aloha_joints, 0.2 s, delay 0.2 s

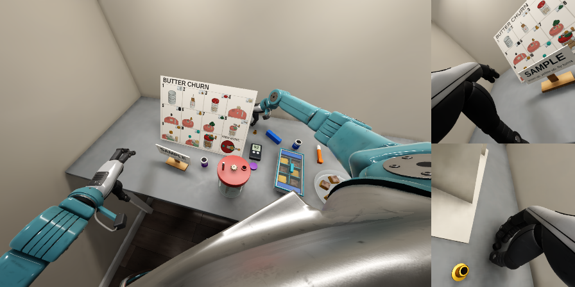R joints 46 51 -43 54 85 -47 -37, 556 -465 16, 0 0 -100, 94 35 0, 28, tips 15 26 124, 24 68 125, 7 69 125. L joints 22 45 -46 137 5 -62 47, 419 120 142, 37 -16 -91, -84 36 -41, 96, tips 16 25 116, 21 -119 116, 4 -119 117. Torso joints 400. Base. Head -27 51. Camera 108 -34 570, 56 -28 -78, -45 -89 0
[0.382, 0.791, -0.802, 2.397, 0.090, -1.088, 0.813, 1.00, 0.016, 0.025, 0.116, 0.021, -0.119, 0.116, 0.004, -0.119, 0.117, 0.797, 0.883, -0.752, 0.942, 1.483, -0.812, -0.645, 0.29, 0.015, 0.026, 0.124, 0.024, 0.068, 0.125, 0.007, 0.069, 0.125, 0.400, 0.000, 0.000, 0.000, -0.463, 0.898]

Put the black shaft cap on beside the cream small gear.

[0.382, 0.791, -0.802, 2.397, 0.090, -1.087, 0.813, 1.00, 0.015, 0.026, 0.115, 0.021, -0.120, 0.116, 0.004, -0.119, 0.117, 0.796, 0.879, -0.751, 0.935, 1.484, -0.810, -0.651, 0.20, 0.015, 0.030, 0.124, 0.024, 0.063, 0.125, 0.007, 0.063, 0.125, 0.400, 0.000, 0.000, 0.000, -0.463, 0.897]
